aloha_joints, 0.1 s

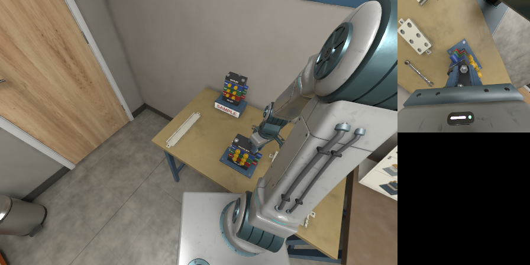R joints 18 10 1 141 0 30 -47, 353 -92 215, 0 0 -100, -50 87 1, 24. Torso joints 607. Base. Camera -3 152 809, 59 2 -80, 3 -100 0
[0.320, 0.174, 0.016, 2.454, -0.001, 0.518, -0.828, 0.22, 0.607, 0.000, 0.000, 0.000]

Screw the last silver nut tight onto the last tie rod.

[0.369, 0.176, 0.068, 2.453, -0.023, 0.519, -1.121, 0.00, 0.607, 0.000, 0.000, 0.000]
